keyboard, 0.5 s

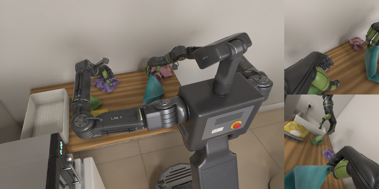R 19 775 944, -34 94 5, -93 -34 13, 1, tips 13 37 125, 21 54 126, 4 52 127, -13 47 122, -28 49 110. L -199 751 877, 42 91 2, 5 -1 -100, 47, tips 15 -16 124, 21 -78 125, 4 -77 125, -13 -78 122, -28 -80 109. Base. Camera 1863, -2 71 71, 100 3 0

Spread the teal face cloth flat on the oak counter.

R> d3 r48 w8 e16 x1
